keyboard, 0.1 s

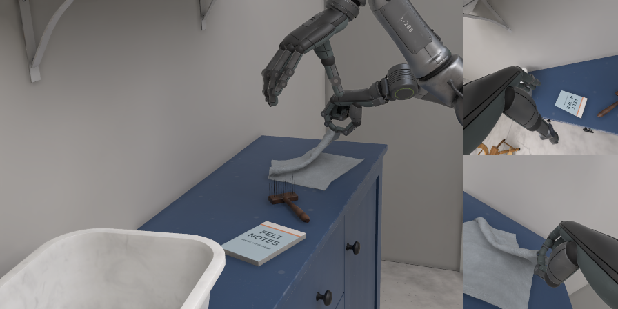R 264 522 1748, -33 92 22, -76 -40 51, 0, tips 21 47 128, 23 62 129, 8 54 74, -12 51 67, -26 49 61. L 126 278 1204, 0 100 0, 99 0 17, 114, tips 18 13 147, 25 -124 148, 5 -124 149, -15 -125 145, -33 -123 122. Camera 608, -2 31 95, 100 6 0

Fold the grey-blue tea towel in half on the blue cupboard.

R> d6 f15 s5 j1
